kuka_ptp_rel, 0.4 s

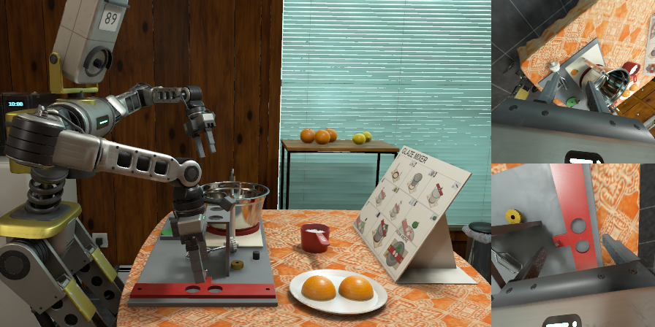R joints 108 76 -124 112 -99 65 -142, 410 -364 826, 17 0 -98, -1 -100 0, 106. L joints 132 77 -122 126 -77 70 -89, 388 256 974, 27 -28 -92, 64 -66 39, 50. Torso joints 346. Base. Camera 473 -1291 1227, 3 98 -19, 100 -3 1

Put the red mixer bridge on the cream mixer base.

R: PTP_REL {A1 -8.38, A2 -2.46, A3 2.60, A4 -3.39, A5 -2.87, A6 -4.88, A7 0.92}
L: PTP_REL {A1 0.01, A2 0.05, A3 -0.01, A4 0.07, A5 -0.04, A6 0.00, A7 0.03}
